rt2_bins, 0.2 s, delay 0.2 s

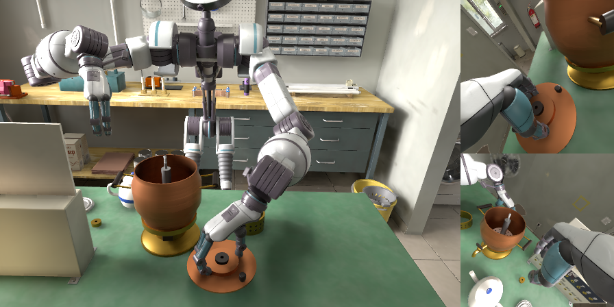R 645 -274 1146, 0 0 -100, 97 26 0, 45, tips 22 25 153, 30 90 155, 5 91 155. L 915 79 894, -1 0 -100, -47 88 0, 78, tips 22 -9 153, 29 -108 154, 5 -107 154. Base. Camera 1518 78 1482, -90 2 -43, 1 100 2

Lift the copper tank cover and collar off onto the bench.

0 128 128 128 128 128 128 159 128 128 128 128 128 128 128 128 128 128 128 125 128 128 128 119 128 128 128 128 128 128 128 128 128 128 128 128
